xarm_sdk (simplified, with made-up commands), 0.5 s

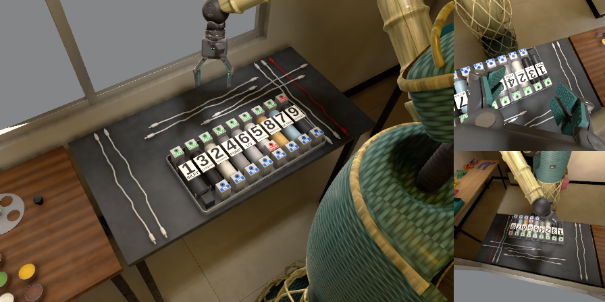R 750 -38 389, -37 33 -87, 67 74 0, 93. Base. Camera 10 511 1295, 44 -37 -82, -62 -78 2
arm.set_servo_cartesian([749.6, -38.1, 388.9, -179.9, -29.8, 137.7])
arm.set_gripper_position(704)
base.move(0.0, 0.0, 0.0)

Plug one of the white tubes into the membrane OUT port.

arm.set_servo_cartesian([810.8, -69.1, 268.3, -180.6, -45.9, 114.8])
arm.set_gripper_position(586)
